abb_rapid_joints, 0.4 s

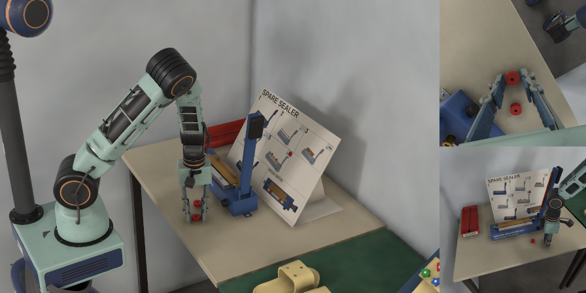R joints 26 38 46 127 -50 35 -11, 399 85 822, 1 0 -100, -93 37 -1, 34. Torso joints 331. Camera -348 -1347 1979, 44 75 -50, 87 -50 0
MoveAbsJ [26.3,37.7,45.7,127.3,-50.5,34.8,-10.6], vmax, fine, tool0;
g_MoveTo 34.0;
Set_torso [331.3];

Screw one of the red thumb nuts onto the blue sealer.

g_MoveTo 0.0;
